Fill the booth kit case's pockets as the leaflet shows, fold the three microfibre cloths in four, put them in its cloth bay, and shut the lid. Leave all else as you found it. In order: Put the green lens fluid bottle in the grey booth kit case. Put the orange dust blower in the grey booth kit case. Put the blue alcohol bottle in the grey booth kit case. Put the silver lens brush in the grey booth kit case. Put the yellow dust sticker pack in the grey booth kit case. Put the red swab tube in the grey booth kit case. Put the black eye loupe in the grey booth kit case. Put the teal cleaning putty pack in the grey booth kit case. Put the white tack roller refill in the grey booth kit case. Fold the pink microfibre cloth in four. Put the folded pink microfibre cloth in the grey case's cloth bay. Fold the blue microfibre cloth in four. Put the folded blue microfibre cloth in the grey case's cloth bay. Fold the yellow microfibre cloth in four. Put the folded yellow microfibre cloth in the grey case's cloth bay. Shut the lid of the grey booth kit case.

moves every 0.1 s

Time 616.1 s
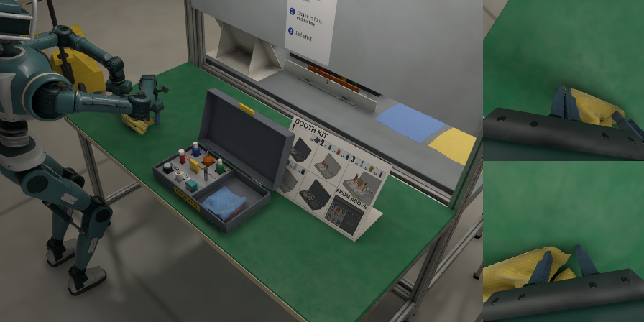C541 R400823696498600501585502448044e405751623 L361816718500600500598500479002e296744754

R497501501500500500495
R497501502
R497501502500500500495
R497501502
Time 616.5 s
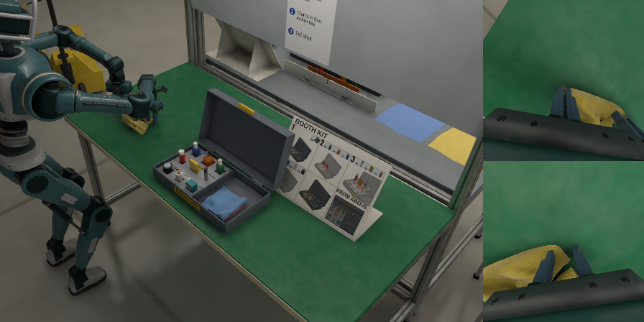C541 R399823697499600501585502448035e404751624 L361816719500600500598500479002e296744754

R497501501500500500495
R497501502
R498501502500500500495
R497501502
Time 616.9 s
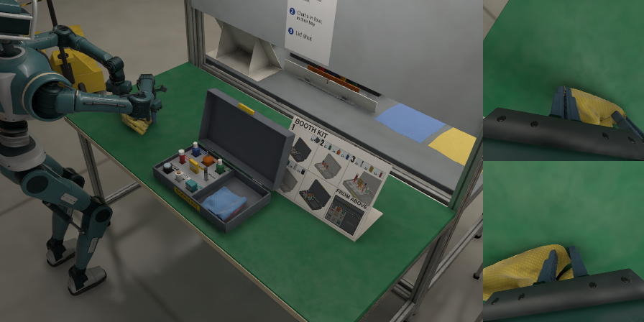C541 R398823698498600501585502448024e404751624 L361816718500600500598500479002e296744754

R498501501500500500495
R497501502
R498501501500500500495
R497501502
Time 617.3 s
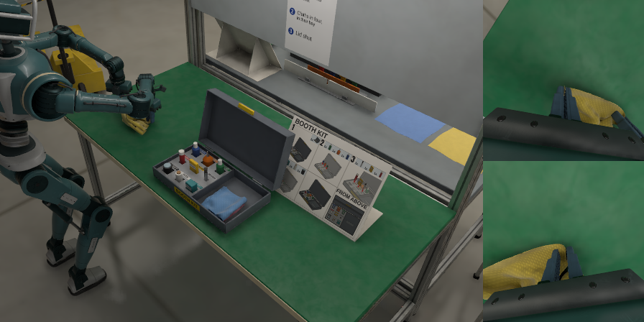C541 R397823698498600501585502448014e404752625 L361816719500600500598500479002e296744754

R497501501500500500495
R497501502
R497501502500500500497
R497501502
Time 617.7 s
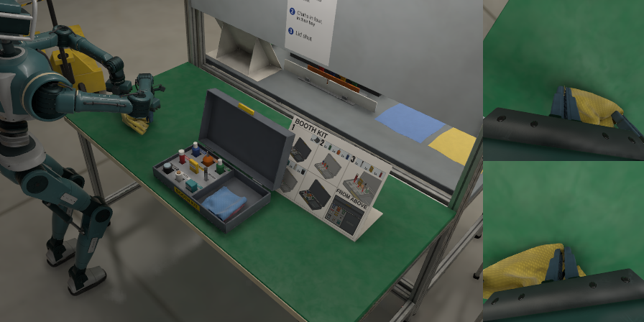C541 R396823699498600501585502448004e404752625 L361816718500600500598500479002e296744754

R498502501500500500497
hold
hold
hold
R500502500500500500497
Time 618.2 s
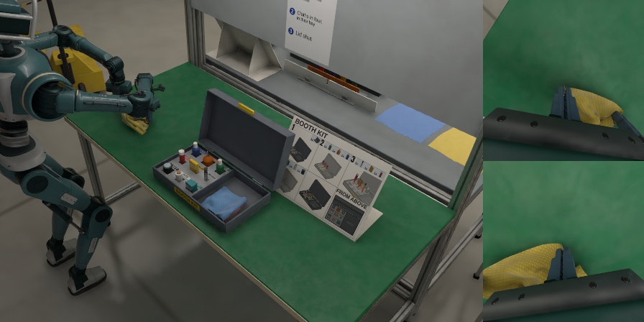C541 R396823699498600501585502448002e404752626 L361816718500600500598500479002e296744754

hold
hold
R500500500500500500505 L500499501500501500500
R499497500500499500500 L500497502500502500500
R499492500500498500500 L499494504500504500500
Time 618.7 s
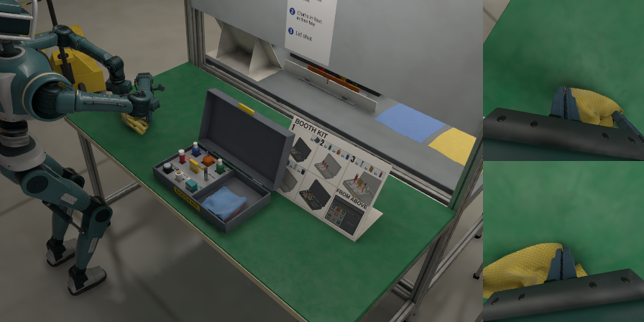C541 R395822699498600501586502448002e404752626 L361815719500600500597500477002e296744754

R499487500500497499500 L498492505500506500500
R499483500500496499500 L497490507500507500500
R498481500500495499500 L497488508500507500500
R498479500499495499500 L497487508500508500500
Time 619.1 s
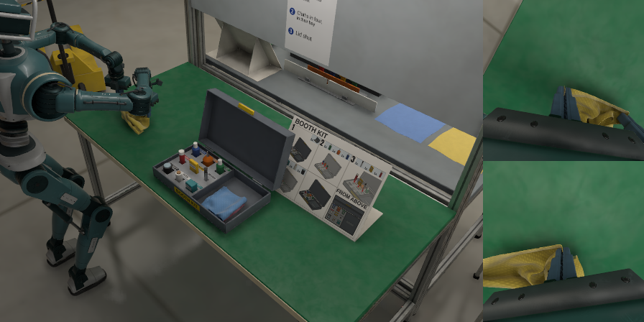C541 R395815699500600501589501454002e405748625 L360810722500600500594500467002e294741755

R498478500500495499500 L497485508500508500500
R498476502500495499500 L498482509501507500500
R498475502501495498500 L500478510501506499500
R498473503501495498500 L500476510502506499500
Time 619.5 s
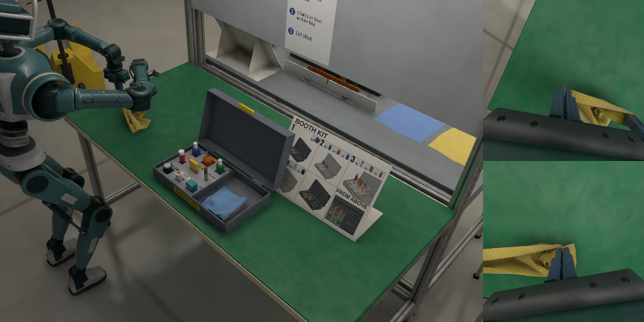C541 R394805700502600502592499460002e406744625 L359802726502600501591499458002e291737757

R499472503501495498500 L501475510502507498500
R499471504501494498500 L501475511502507498500
R499472504502494497500e501484502 L501474511502506499500
R499472504502495497500e501484501 L500474511503506499500
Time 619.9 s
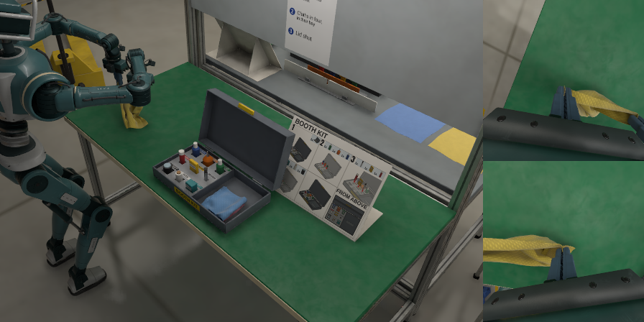C541 R393793702505600505595497468002e406738626 L360792730504600504586498449002e289731759

R500472503502495498500e501484500 L500474511503506499500
R500472504501495498500 L501474511502506498500
R500472503501496497500 L501474510502505498500
R501473503501497497500 L500474509502504499500
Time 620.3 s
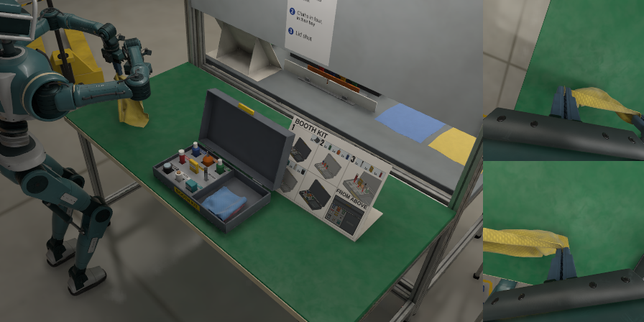C541 R392781703508599508596495474002e406732626 L360781734508599507582497442002e286726760

R502474503501497498500 L501475508503504499500e496483500
R502474503501497498500 L501475509503503499500
R503474503501497497500 L501476508502503500500
R503475503501497497500 L501476508502502500500
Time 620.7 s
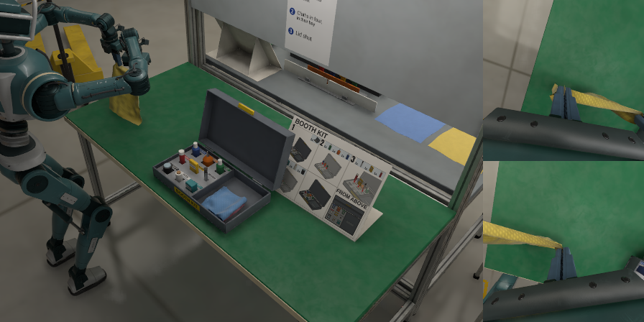C541 R392770705510599510597492479002e406726627 L361770737511599509578497438002e285720760

R503475503500498497500 L501476507503502499500
R504475503500498497500 L501475507503502499500
R504475503501498498500 L501475508502503499500
R503475503501498498500 L501475508502503499500
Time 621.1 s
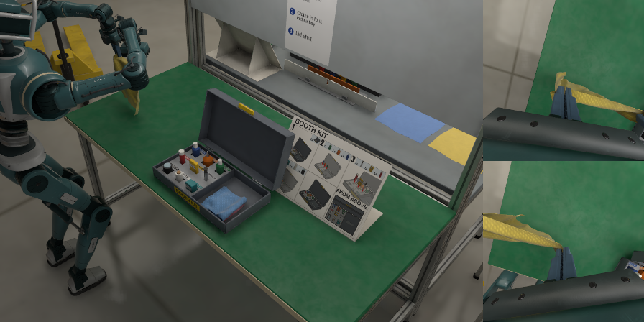C541 R393759707512598513598490482002e405721629 L362759739514598511576497435002e284715759

R503476503501498497500 L501476508503502500500
R503477502500498497500 L500478507503502500500
R504481501500498498500 L500482506502502500500
R504486501 L500487505
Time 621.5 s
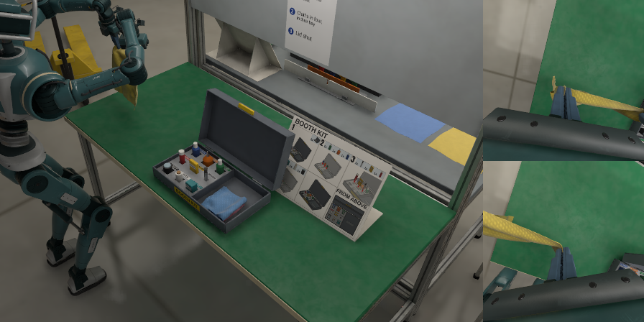C541 R393750708514598514598488486002e404717630 L363751741515598513573497432002e284711758

R503492500500500498500 L500492504501500500500
hold
R502499499 L499499503
hold
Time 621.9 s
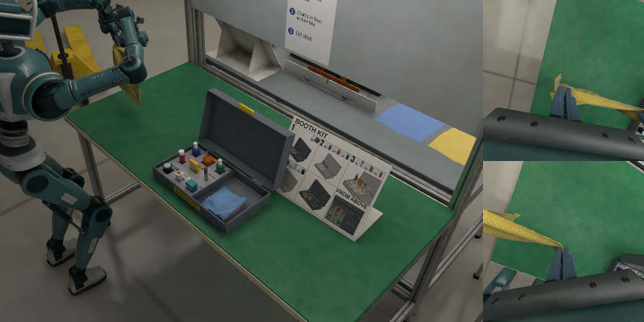C541 R393749708515598515598487486002e403716630 L363749742516598513573497432002e284710758

hold
hold
hold
hold
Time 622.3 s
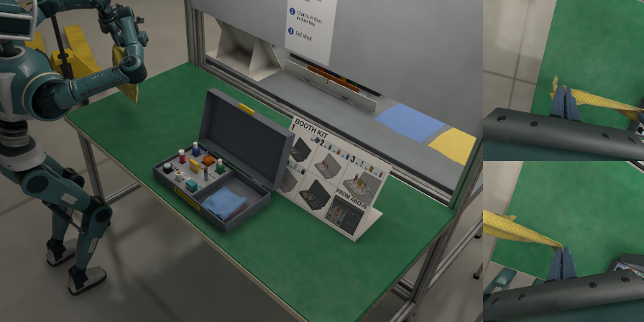C541 R393749708515598515598487486002e403716630 L363749742516598513573497432002e284710758

hold
hold
hold
hold
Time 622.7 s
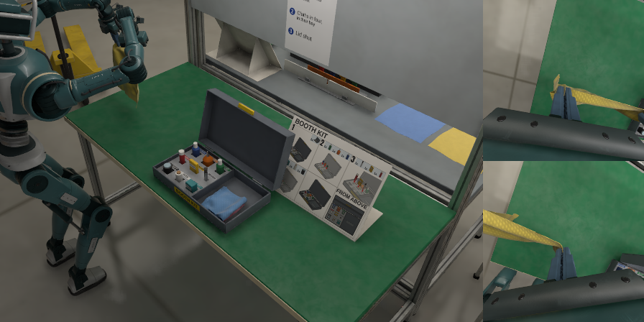C541 R393749708515598515598487486002e403716630 L363749742516598513573497432002e284710758

hold
hold
hold
hold
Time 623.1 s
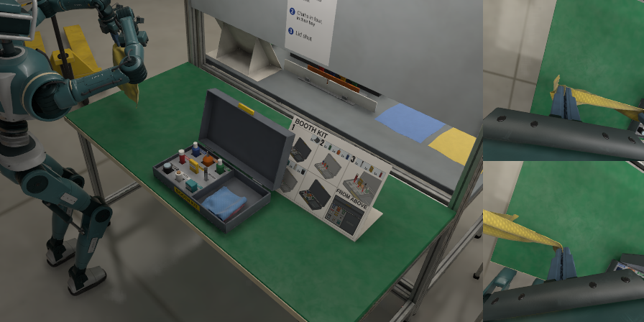C541 R393749708515598515598487486002e403716630 L363749742516598513573497432002e284710758

hold
hold
hold
hold
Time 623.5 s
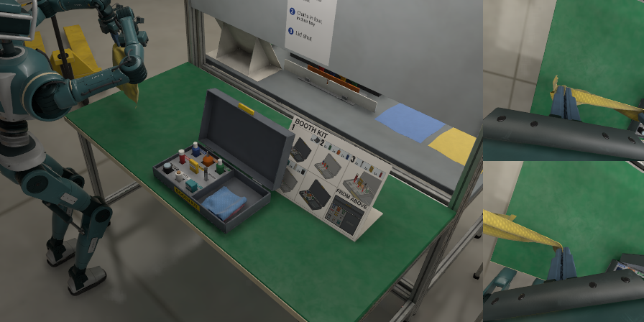C541 R393749708515598515598487486002e403716630 L363749742516598513573497432002e284710758

hold
hold
hold
hold
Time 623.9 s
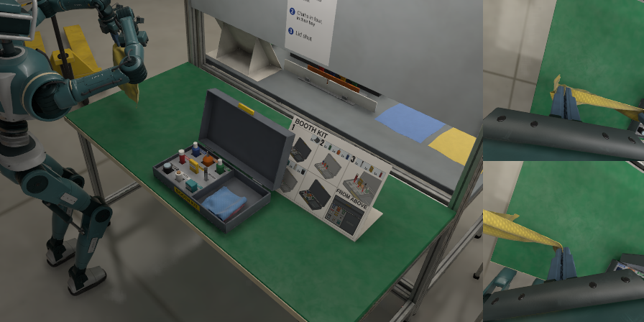C541 R393749708515598515598487486002e403716630 L363749742516598513573497432002e284710758

hold
R503501499
R504501500 L500502503
R506502502 L503502505501500501500
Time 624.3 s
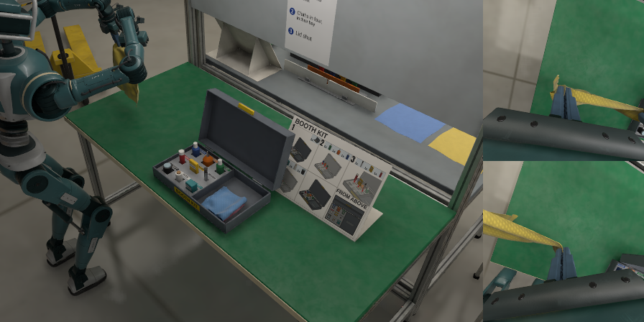C541 R394749709515598515598487486002e403716630 L363749742516598513573497432002e284710758

R510503505499500499500 L507502507502500500500
R514504508500499499500 L511502509502501500500
R516505510500498498500 L515502511502501500500
R518505511500498498500 L517503513502501500500
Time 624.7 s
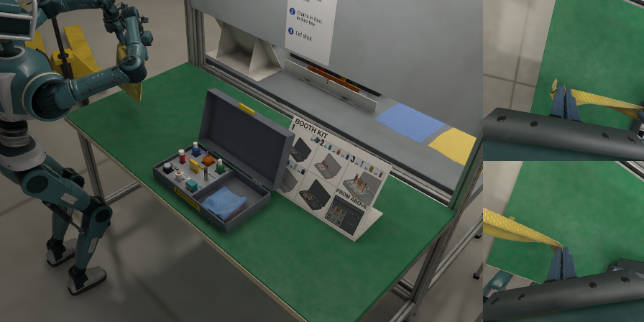C541 R399750712516598515598486489002e403716632 L369749745517598515572498431002e287711757

R518506513501499498500 L518504513502501499500
R518508513501499498500 L517505513502501499500
R516510512501499498500 L516507512
R515512511501500498500 L514509511502500499500
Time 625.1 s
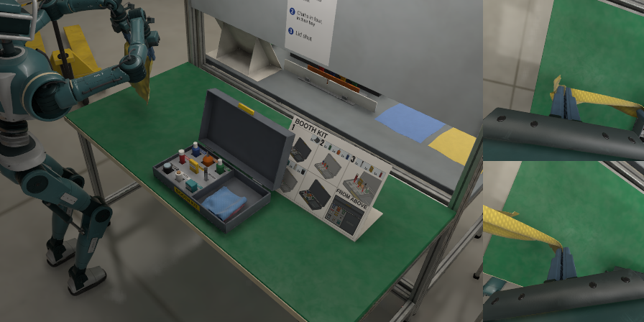C541 R405753718518597517598484491002e402718635 L375751750518597516571499430002e292712754

R514513511501500498500 L513511511
R513514511501500498500 L512512511501500498500
R510514509 L510513510
R507515506501500499500 L507513507502500499500
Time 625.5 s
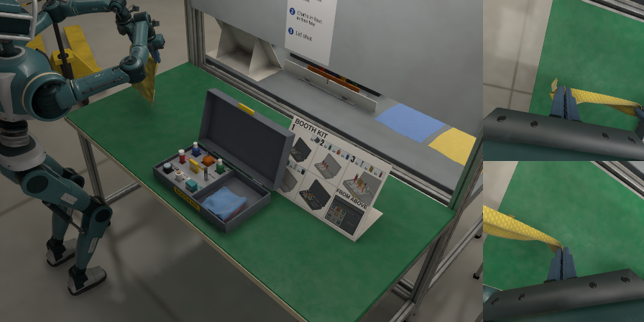C541 R410758722519596518598482491002e401720638 L380756754520596518571498430002e294714753

R503513502 L503513503
R499512498 L499512499
R495512494 L494512496
R492512492 L491511493
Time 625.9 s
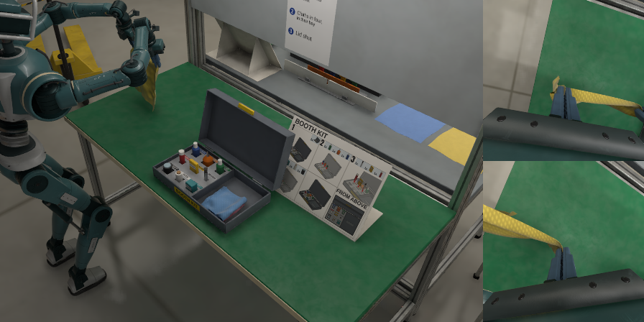C541 R409764721520596519598482491002e402723637 L379761754520596519571499430002e294717754

R491511491 L490511491
R490510490 L489511490
R488511488 L487512489499500501500
R485511486499500501500 L485511487
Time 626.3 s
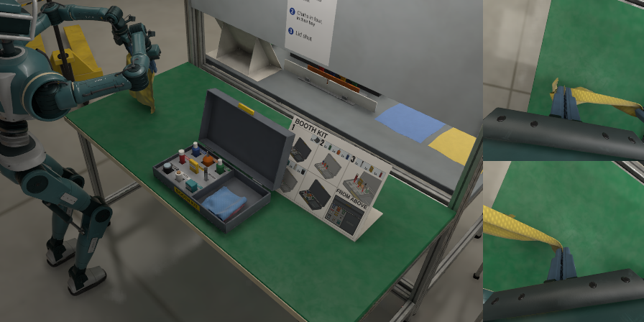C541 R404768716520596519598482491002e404725633 L374766749520596518571499430002e290718757

R483511485498500501500 L483511486499500501500
R483510484 L482510485499500501500
R483511484498500501500 L482511484499500502500
R483510483 L482510484499500502500
